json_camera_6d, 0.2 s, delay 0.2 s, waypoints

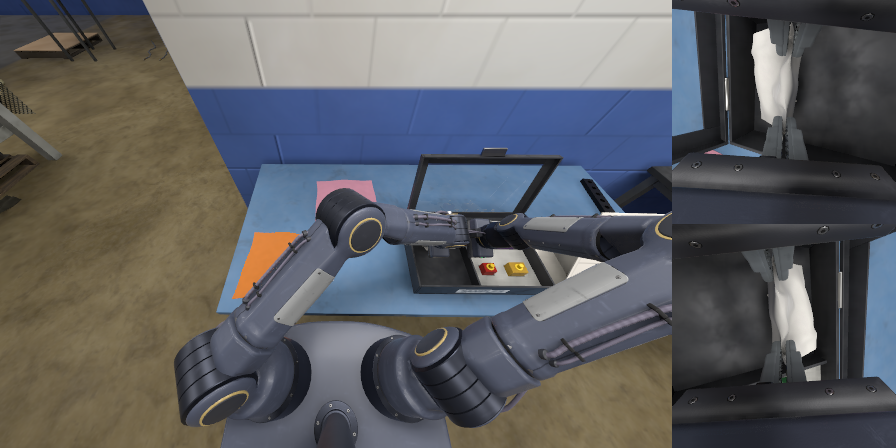R 407 62 757, -15 20 97, 2 -98 20, 5. L 316 62 758, 16 20 97, -2 98 -20, 4. Base. Head 0 54. Camera 744, 0 -58 -81
{"right": {"position": [0.407, 0.062, 0.757], "rotation": [-0.988, -0.053, -0.147, 0.022, -0.979, 0.204], "gripper": 0.005}, "left": {"position": [0.316, 0.062, 0.758], "rotation": [0.987, -0.014, -0.159, -0.019, 0.979, -0.202], "gripper": 0.004}, "base": [0.000, 0.000, 0.000], "head": [0.000, 0.949]}

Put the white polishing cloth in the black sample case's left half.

{"right": {"position": [0.408, 0.096, 0.758], "rotation": [-0.987, -0.064, -0.144, 0.024, -0.964, 0.267], "gripper": 0.007}, "left": {"position": [0.316, 0.095, 0.760], "rotation": [0.988, -0.022, -0.156, -0.020, 0.964, -0.266], "gripper": 0.006}, "base": [0.000, 0.000, 0.000], "head": [-0.002, 0.948]}
